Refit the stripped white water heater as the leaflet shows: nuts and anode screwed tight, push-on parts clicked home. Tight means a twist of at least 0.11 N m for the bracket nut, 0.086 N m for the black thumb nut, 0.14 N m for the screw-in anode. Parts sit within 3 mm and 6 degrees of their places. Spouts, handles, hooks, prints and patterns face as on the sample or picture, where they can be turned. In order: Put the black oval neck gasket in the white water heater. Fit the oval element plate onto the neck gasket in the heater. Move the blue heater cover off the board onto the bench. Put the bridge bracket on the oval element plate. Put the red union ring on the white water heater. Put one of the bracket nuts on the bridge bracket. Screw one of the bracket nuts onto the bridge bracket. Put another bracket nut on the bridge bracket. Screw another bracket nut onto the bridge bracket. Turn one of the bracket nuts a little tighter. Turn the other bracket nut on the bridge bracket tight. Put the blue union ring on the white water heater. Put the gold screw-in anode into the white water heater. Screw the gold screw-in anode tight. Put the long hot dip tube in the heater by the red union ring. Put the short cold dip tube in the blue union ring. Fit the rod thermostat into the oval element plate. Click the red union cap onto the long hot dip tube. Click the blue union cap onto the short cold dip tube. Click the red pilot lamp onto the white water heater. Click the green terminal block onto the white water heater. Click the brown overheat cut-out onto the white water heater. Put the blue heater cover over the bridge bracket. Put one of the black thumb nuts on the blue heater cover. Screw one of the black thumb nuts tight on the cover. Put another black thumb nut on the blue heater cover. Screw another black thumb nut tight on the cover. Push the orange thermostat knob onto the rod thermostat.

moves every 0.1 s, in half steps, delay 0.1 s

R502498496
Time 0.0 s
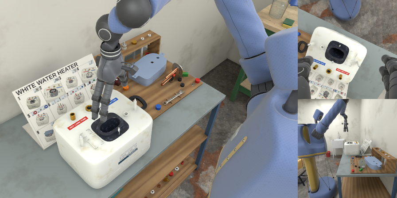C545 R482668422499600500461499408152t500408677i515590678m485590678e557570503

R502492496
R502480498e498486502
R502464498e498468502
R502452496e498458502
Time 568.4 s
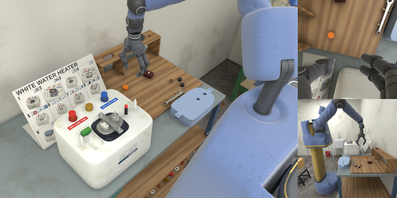C545 R500723532499600498583500444061t500458677i515541678m485541678e603599535

R539552582502496500500e527536516
R539552582502496500500
R537550582502494502500e531554520
R537552580502494502500e534570524
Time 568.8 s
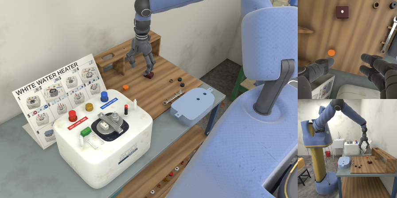C545 R509735551500600499585500447061t500458677i515541678m485541678e609608539

R539552582502496500500
R539552582502496500500
R537550580502496502500e523560515
R535546576504496502500e521564515
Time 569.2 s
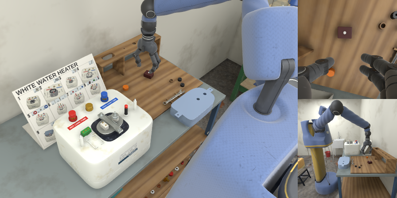C545 R516746567500600499587500450061t500458677i515541678m485541678e613616541

R534544568502496500500
R521538543
R509532519
R500516504
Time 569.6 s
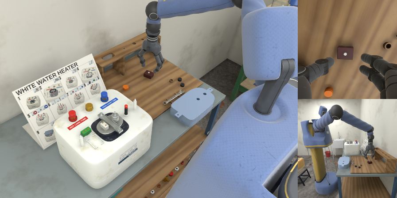C545 R522757580500600499588500452061t500458677i515541678m485541678e616627544

hold
hold
hold
hold
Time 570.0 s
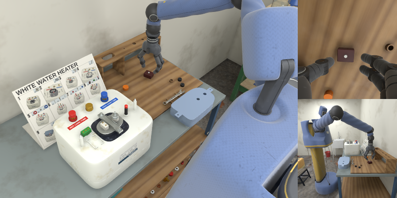C545 R522757580499600499588500452061t500458677i515541678m485541678e616627544

hold
R498512500502498500500
R496526502
R496532502e492534505
R496528502502500502500e498544506
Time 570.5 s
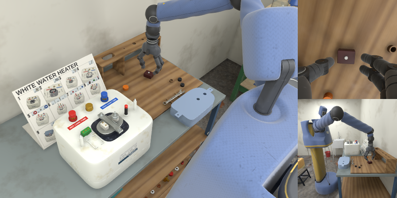C545 R522761581500600500588500453061t500458677i515541678m485541678e615629544

R500526500e500542506
R500520498
R500510496
hold
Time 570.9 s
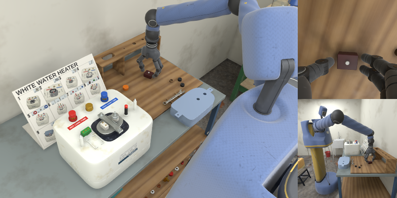C545 R522767581499600501588501453061t500458677i515541678m485541678e615636545

hold
Rt500505500i500495500m500494500
hold
Rt500505500i500495500
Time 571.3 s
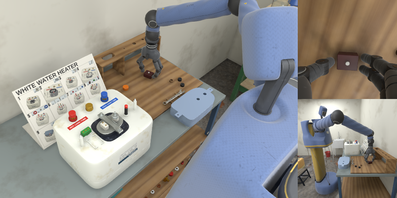C545 R522767581499600501588501453054t500461677i515538678m485537679e615636545

Rt500506500i500494500m500494500
Rt500506500i500494500m500494500
Rt500502500i500494500m500494500
Rt500506498i500496498m500495498
Rt500518494i500488496m500487496
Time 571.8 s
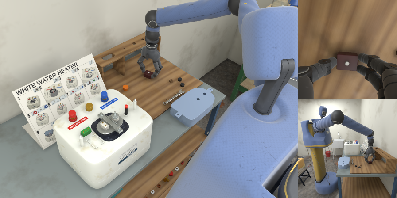C545 R522767581499600501588501453047t500464677i515534679m485533679e615636545

Rt500529490i500480494m500480494
Rt500530489i500478494m500478493
Rt500530489i500477493m500477492
hold
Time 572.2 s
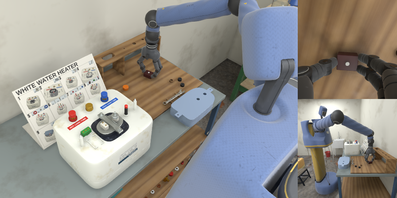C545 R522767581499600501588501453044t500466676i515533678m485532678e615636545

Rm500477493
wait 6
R500476496
R499456492
R492442472500502500500
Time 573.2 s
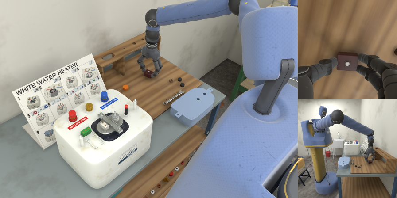C545 R522763581499600501588502453044t500466676i515533678m485532678e616634545

R481440447
R473436428500502498500
R471436418500504498500
R468436412e488468495
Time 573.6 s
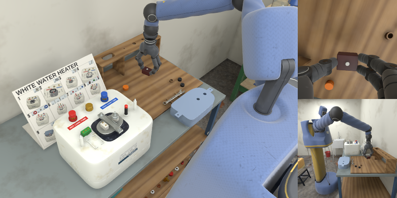C545 R517752570499600501587502451044t500466676i515533678m485532678e617629544

R468434412500504500500e484464493
R470434412498506500500
R470436412e475456490
R468436414498504498500e465438484
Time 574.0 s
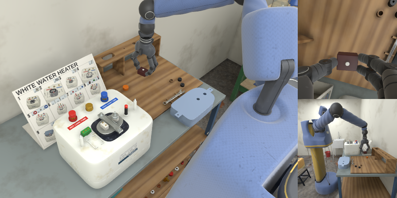C545 R510737549498600501585502448044t500466676i515533678m485532678e614619542

R468434414500504498500e465446484
R468434412500504498500e469456486
R468434412498504500500e467438478
R470434412498504500500e464434474
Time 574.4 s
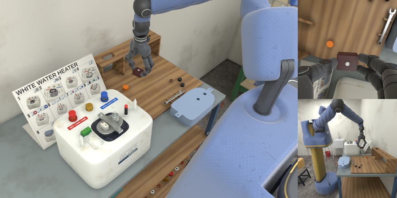C545 R503724530499600502584502445044t500466676i515533678m485532678e607605538

R470434412498504500500e465452478
R468436412498504500500e465466482
R468438414498504500500e462446472
R468438412498504498500e458432463
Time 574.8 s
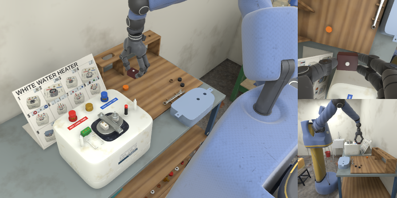C545 R497710512499600502582502443044t500467676i515533678m485532678e599593532

R468438410500504498500e458442465
R468442408500506500500e458460471
R468446408498506500500e458470475
R466452406498504500500e452474473
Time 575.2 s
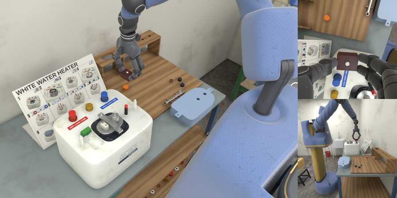C545 R491699495499600502580502440044t500467676i515533678m485532678e592583526

R466458402498504500500e448476471
R464466400500504500500e444478470
R463474398500504500500e438484470
R463484396498504500500e434490470
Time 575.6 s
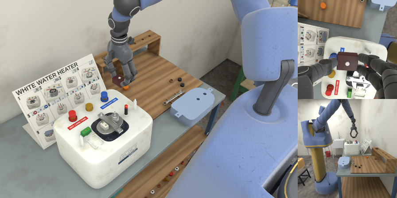C545 R483692474499600502578502437044t500467676i515533678m485532678e580577518

R463494396498504500500e430496470
R463506396498504500500e426504469
R463514396498504500500e422510467
R465526398500504500500e420516467
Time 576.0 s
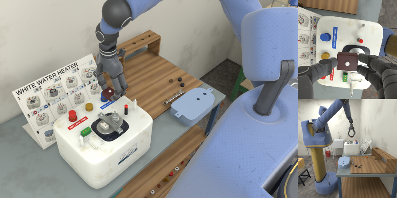C545 R475692452500600502576501435044t500467676i515533678m485532678e564574510

R466536402500504500500e418522467
R468548408498504500500e418532469
R470556414498504502500
R473560422500504502500
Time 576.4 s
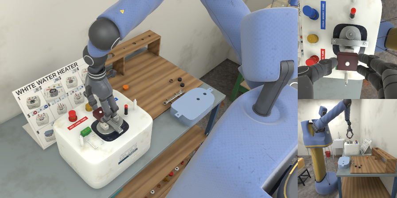C545 R467703430500600501573501432044t500466676i515533678m485532678e541580500

R478558433
R487550457
R495538480
R502520494
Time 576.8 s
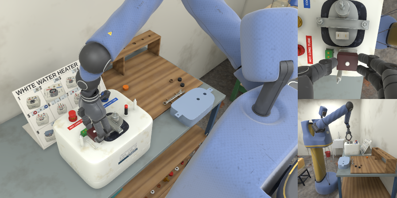C545 R464714420500600502573501431044t500467676i515533678m485532678e529588495

hold
hold
hold
hold
hold
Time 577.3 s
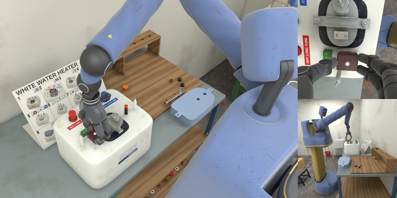C545 R464715420499600502573502431044t500467676i515533678m485532678e529588496

R498500498
hold
hold
hold
R502500496498502500500
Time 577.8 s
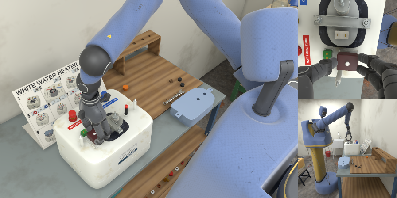C545 R464715420499600502573502431044t500467676i515533678m485532678e529588496

R502504498492502501500
R502508498492500501500e511516521
R500510500
R500508498
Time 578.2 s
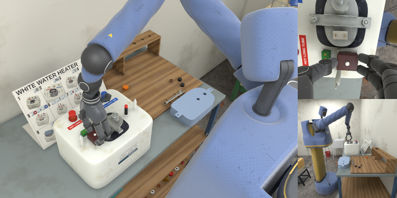C545 R464717421499600497572499431044t500467676i515533678m485532678e531591499

R500508496
R500508496
R500508496
R500508498
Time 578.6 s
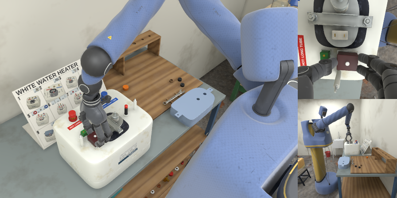C545 R464719420499600497572499431044t500467676i515533678m485532678e530592499

R500508498
R500498496
hold
R500498498
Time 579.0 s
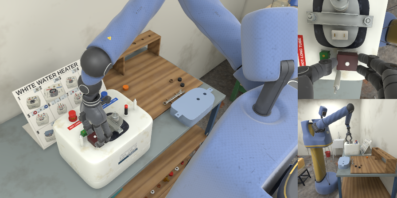C545 R464719420499600497572499431043t500466676i515532677m485532678e530593499

hold
hold
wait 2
R500504498
R500508498
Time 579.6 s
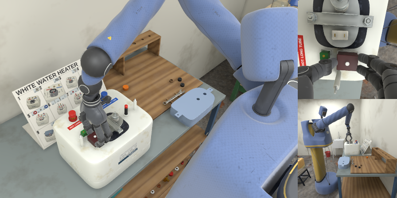C545 R464719420499600497572499431043t500466676i515532677m485532678e530592499

R500510496
R502508496
R502510498
hold
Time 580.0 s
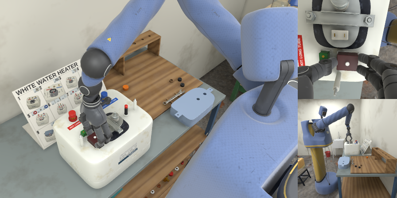C545 R464720420499600498572499431043t500467676i515533677m485532678e529593499

hold
R502516498t500536485i500471490m500470489
R502522498t500538484i500469490m500468489
R502526498t500539483
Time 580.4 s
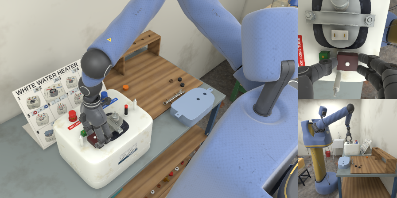C545 R464721420499600498572499431043t500467676i515533677m485532678e529594499

R502528498
R502530498
R502532498
hold
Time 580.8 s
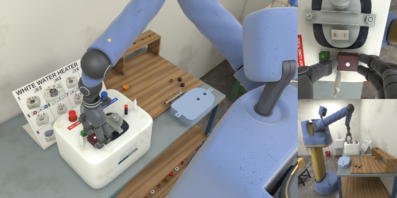C545 R464721420499600497572499431043t500468675i515533677m485533678e529594499

hold
R502516498
R502502498t500529489i500476493m500475492
R502500498t500510497i500491498m500491498
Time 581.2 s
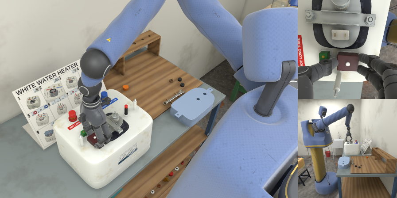C545 R464721420499600497572499431043t500468675i515533677m485533678e529594499

R502500496t500499500i500501500m500501500
R502500496t500498500i500501500m500501500
Rt500498500i500502500m500502500
hold
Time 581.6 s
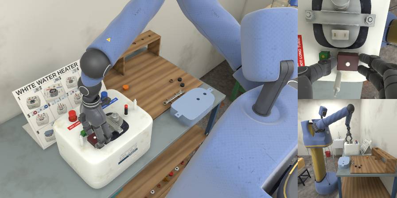C545 R464721420499600497572499431048t500465675i515536678m485535678e529594499

R500498498
R500484498t500499500
R500472498
R500466496e514478499
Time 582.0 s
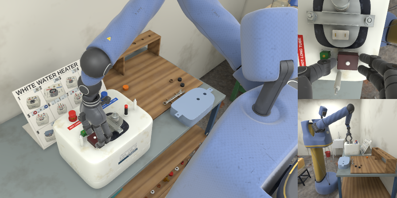C545 R464718421499600497572499431050t500464675i515537678m485536678e530592499

R500468496t500499501m500501500e512480497
R500480496t500498501e508488501
Rt500498501i500501500
Rt500498501
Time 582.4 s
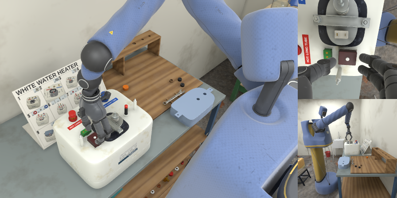C545 R464714420499600497572499431052t500463676i515537678m485537678e532589498

hold
Rt500494500i500505500m500505500
Rt500487500i500513500m500513500
Rt500479500i500521500m500521500
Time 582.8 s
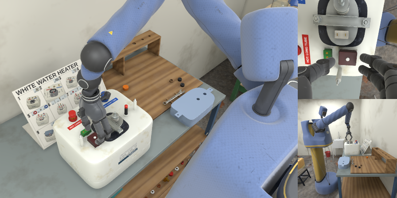C545 R464714420499600497572499431058t500459676i515539678m485539678e532589498

Rt500475500i500525500m500525500
Rt500474500i500527500m500527500
Rt500473500i500527500m500526500
Rt500475500i500524500m500521500
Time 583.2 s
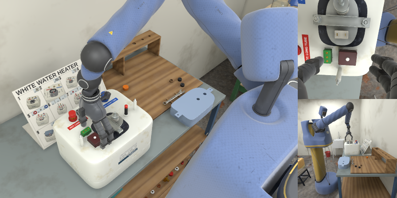C545 R464714420499600497572499431119t500429677i515570678m485570679e532589498

Rt500483499i500516499m500516499
Rt500493500i500508500
Ri500502500m500504500
R500494496t500505500i500494500m500495500
